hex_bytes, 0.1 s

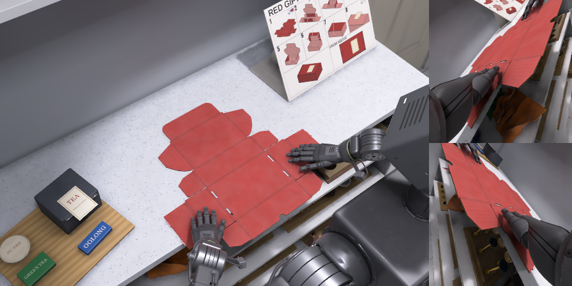R 302 1195 825, -14 99 5, -94 -15 29, 27, tips 47 87 63, 23 121 80, 3 132 82, -15 123 80, -34 104 71. L -1 1195 593, -1 99 14, 5 15 -99, 27, tips 46 -87 63, 23 -121 80, 3 -132 82, -15 -122 80, -33 -101 74. Base. Camera 2021, 1 79 61, 100 -1 0

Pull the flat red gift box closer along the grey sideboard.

7F881F793800800800C798008008008008008008008008008017F680D8008008007CE7AF73A8037F180FC4F80080080080080080080D80F812800800800800800800800800800
